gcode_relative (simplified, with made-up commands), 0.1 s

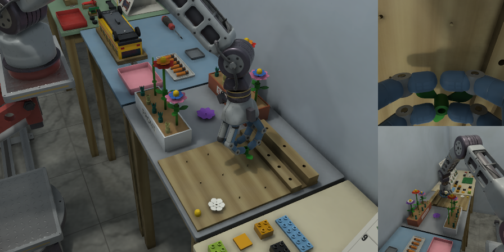R 722 -568 53, 3 -22 -98, 99 13 0, 2, tips 18 -11 127, 18 7 127, -18 14 130, -18 -13 130. Base. Camera 286 -1161 734, 33 69 -64, 90 -43 0

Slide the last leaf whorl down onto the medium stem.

G91 G1 X-3.4 Y14.9 Z19.2 A-0.2 B-0.1 C-3.5 S2.1
